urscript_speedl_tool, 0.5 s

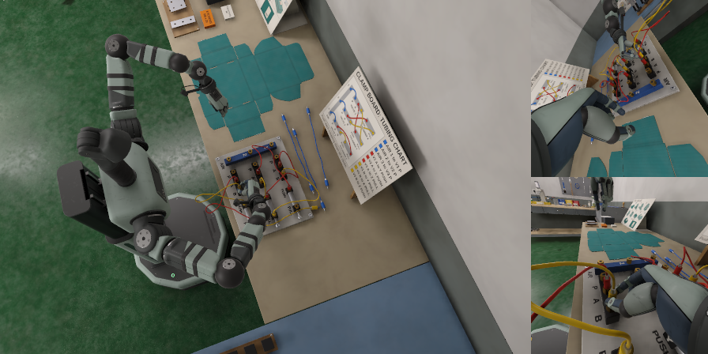R -162 1533 512, -65 72 24, 33 -2 94, 2, tips 15 28 104, 13 48 106, 6 38 53, -8 36 47. L -240 1420 791, -1 100 0, -72 0 69, 13, tips 12 -22 104, 13 -57 106, 6 -37 62, -8 -34 55. Base. Camera 2408, -4 94 34, 100 4 0

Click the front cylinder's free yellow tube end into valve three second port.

speedl(in_tool([0.021, 0.005, -0.022, 0.27, -0.08, 0.25]), a=5) # right
rq_move(243) # right
set_thumb([-0.002, -0.049, 0.020]) # right
set_index([-0.010, 0.052, 0.024]) # right
set_middle([0.000, 0.000, 0.000]) # right
set_ring([0.000, 0.000, 0.000]) # right
speedl(in_tool([0.000, -0.002, 0.000, 0.00, 0.00, 0.00]), a=5) # left
rq_move(215) # left
set_thumb([0.000, 0.000, 0.000]) # left
set_index([0.000, 0.000, 0.000]) # left
set_middle([0.000, 0.000, 0.000]) # left
set_ring([0.000, 0.000, 0.000]) # left
set_base([0.000, 0.000, 0.000])
